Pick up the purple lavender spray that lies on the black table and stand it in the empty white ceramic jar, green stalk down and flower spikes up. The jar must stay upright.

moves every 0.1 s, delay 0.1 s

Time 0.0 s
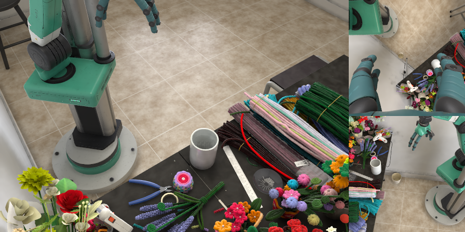C549 R470609424500600500598500483126t518426647i518574647m482574647r482426647e414583460

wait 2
R500501500e498496501
Re496492503
Re494488504
Re494485504
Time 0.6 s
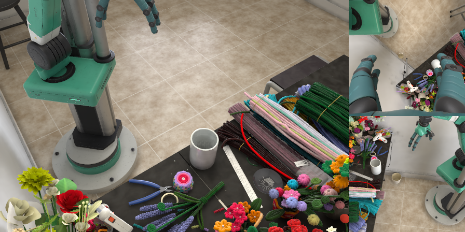C549 R470609424500600500598500483126t518426647i518574647m482574647r482426647e413581460

Re493482505
Re492479505
Re492477505
Re492476505
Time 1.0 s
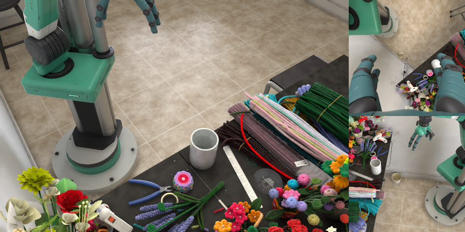C549 R470609424500600500598500483126t518426647i518574647m482574647r482426647e411575462

Re493475505
Re493475504
Re494475504
Re495475503
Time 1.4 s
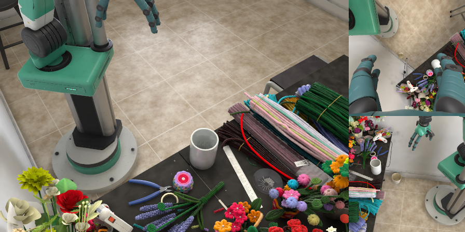C549 R470609424500600500598500483126t518426647i518574647m482574647r482426647e408565464

Re496475503
Re497476502
Re497476502
Re498478501
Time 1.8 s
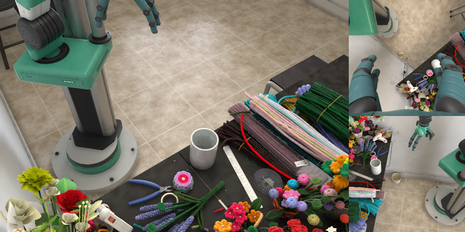C549 R470609424500600500598500483126t518426647i518574647m482574647r482426647e407555465

Re499481501
Re499485500
R500499500e499487500
Re500490500
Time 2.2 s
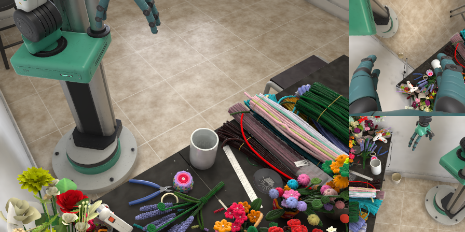C549 R470609424500600500599500483126t518426647i518574647m482574647r482426647e406548465

hold
hold
hold
hold
R503500495t500507500i500493500m500493500r500507500
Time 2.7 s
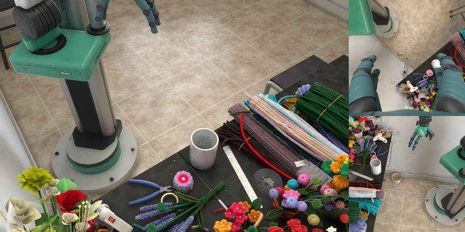C549 R470609424500600500599500483126t518426647i518574647m482574647r482426647e406545465

R506502489500501499500t500512500i500488500m500488500r500512500
R513505478499502499500t500511500i500489500m500489500r500511500
R518507469499503499500t500509499i500490499m500490499r500510499
R525509460499504498500t500506500i500489500m500489500r500511500
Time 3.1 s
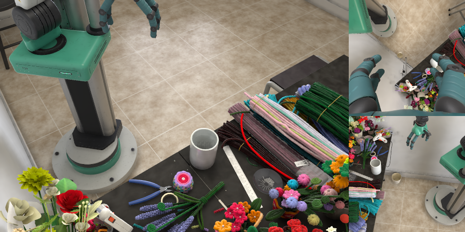C549 R473610418501600499598499481108t518438647i518562647m482562647r482438647e409546463

R527512455498505497500t500505500i500489500m500489500r500511500
R528513453498506496500t500505500i500488500m500488500r500512500
R528514452497506496500t500507500i500489500m500489500r500511500
R528515452497507495500t500508500i500489500m500489500r500511500
